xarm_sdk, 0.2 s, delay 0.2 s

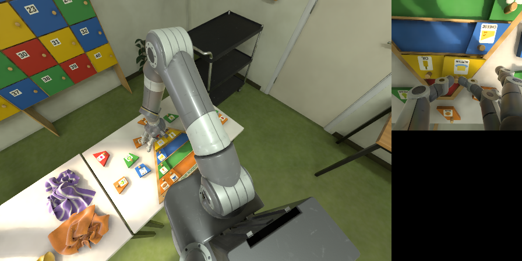R 551 103 62, 6 3 -100, -28 96 2, 6, tips 0 -18 175, 30 95 177, 0 12 177, -30 94 176. Base. Camera 1 126 945, 47 -24 -85, -45 -89 0
arm.set_servo_cartesian([551.4, 103.2, 61.8, 179.1, 3.9, -163.8])
arm.set_gripper_position(36)
arm.move_thumb(0.0, -17.5, 174.9)
arm.move_index(30.3, 94.7, 176.6)
arm.move_middle(0.0, 12.2, 177.4)
arm.move_ring(-30.3, 94.4, 176.2)
base.move(0.0, 0.0, 0.0)

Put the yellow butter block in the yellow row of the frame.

arm.set_servo_cartesian([550.9, 103.6, 57.3, 179.1, 2.5, -161.8])
arm.set_gripper_position(0)
arm.move_thumb(0.0, 1.3, 166.3)
arm.move_index(30.3, 94.6, 176.7)
arm.move_middle(0.0, -18.2, 160.9)
arm.move_ring(-30.3, 94.9, 176.4)
base.move(0.2, 0.0, 0.0)
